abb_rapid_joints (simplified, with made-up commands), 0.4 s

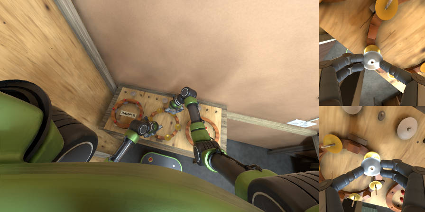R joints -20 15 74 40 -94 83, 490 5 73, 0 0 -100, 47 -89 0, 31, tips 0 -24 129, 12 25 130, -12 24 130. L joints -17 -31 117 26 -54 137, 298 115 72, 0 0 -100, 64 -77 0, 31, tips 0 24 129, 12 -24 130, -12 -23 130. Torso joints 816. Base. Camera 93 16 941, 43 11 -90, 24 -97 0
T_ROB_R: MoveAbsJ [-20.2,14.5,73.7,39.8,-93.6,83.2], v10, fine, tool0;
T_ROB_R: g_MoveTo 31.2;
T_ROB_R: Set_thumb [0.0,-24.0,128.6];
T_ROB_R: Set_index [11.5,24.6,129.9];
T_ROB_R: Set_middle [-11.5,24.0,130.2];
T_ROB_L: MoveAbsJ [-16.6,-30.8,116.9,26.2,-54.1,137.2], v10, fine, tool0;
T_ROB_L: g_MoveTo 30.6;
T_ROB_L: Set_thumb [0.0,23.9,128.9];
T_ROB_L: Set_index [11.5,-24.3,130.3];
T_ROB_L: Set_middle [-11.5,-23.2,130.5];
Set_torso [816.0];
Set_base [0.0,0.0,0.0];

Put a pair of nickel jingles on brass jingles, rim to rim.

T_ROB_R: MoveAbsJ [-20.1,14.5,72.9,39.7,-93.0,82.6], v10, fine, tool0;
T_ROB_R: g_MoveTo 27.9;
T_ROB_R: Set_thumb [0.0,-22.2,127.7];
T_ROB_R: Set_index [11.5,22.5,129.4];
T_ROB_R: Set_middle [-11.5,22.9,129.7];
T_ROB_L: MoveAbsJ [-16.7,-30.5,115.9,26.3,-53.5,136.9], v10, fine, tool0;
T_ROB_L: g_MoveTo 15.1;
T_ROB_L: Set_thumb [0.0,21.1,127.7];
T_ROB_L: Set_index [11.5,-21.6,129.7];
T_ROB_L: Set_middle [-11.5,-20.4,128.8];
Set_base [-0.1,0.0,0.0];
